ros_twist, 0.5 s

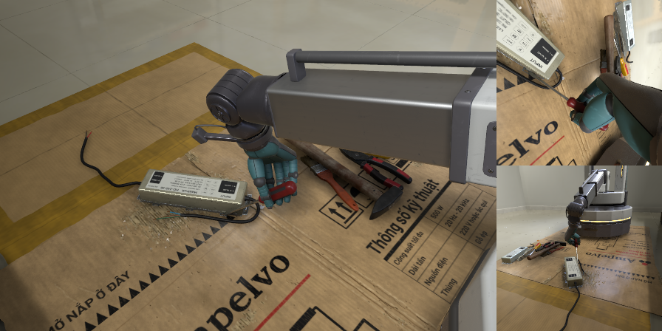R 642 38 92, -52 29 -81, 23 -86 -45, 6, tips 17 36 121, 20 58 122, 4 54 122, -12 54 118, -28 54 107. Camera 325 434 655, 51 -53 -68, -72 -69 0

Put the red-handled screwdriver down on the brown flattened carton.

twist: {linear: {x: 0.003, y: 0.003, z: 0.004}, angular: {x: -0.03, y: 0.03, z: -0.11}}
gripper: {position: 0.000}
thumb: {thumb_x: -0.002, thumb_y: -0.002, thumb_z: 0.000}
index: {index_x: 0.000, index_y: 0.000, index_z: 0.000}
middle: {middle_x: 0.000, middle_y: 0.000, middle_z: 0.000}
ring: {ring_x: 0.000, ring_y: 0.000, ring_z: 0.000}
little: {little_x: -0.002, little_y: -0.002, little_z: 0.000}
